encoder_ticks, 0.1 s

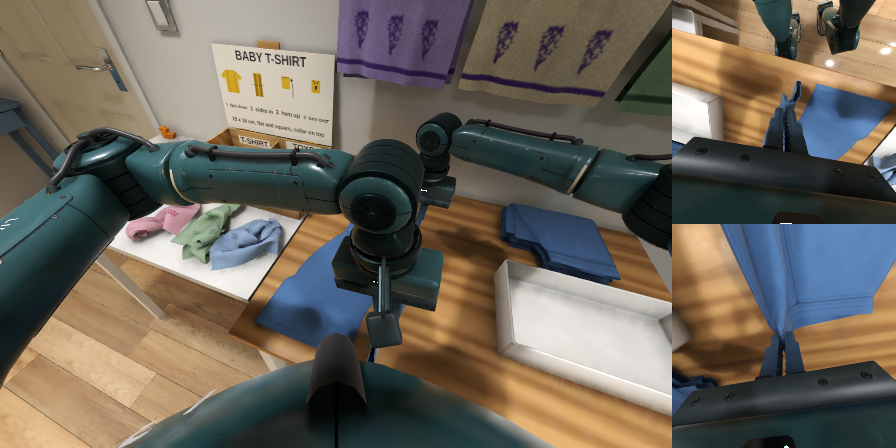R joints 84 34 -90 81 86 -86 68, 534 -179 878, -1 -1 -100, 36 93 -1, 6. L joints 86 7 -82 117 90 -88 87, 272 -72 959, -5 -16 -99, 36 92 -17, 5. Torso joints 363. Base. Head 0 45. Camera 110 0 1293, 71 0 -71, 0 -100 0
3005,2430,1021,2964,3026,1066,2827,6,3029,2133,1115,3374,3070,1041,3041,5,363,0,0,2048,2049,2560

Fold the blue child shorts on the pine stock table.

3006,2468,1019,3000,3027,1068,2830,7,3031,2098,1113,3356,3066,1044,3060,0,362,6,12,2052,2049,2560
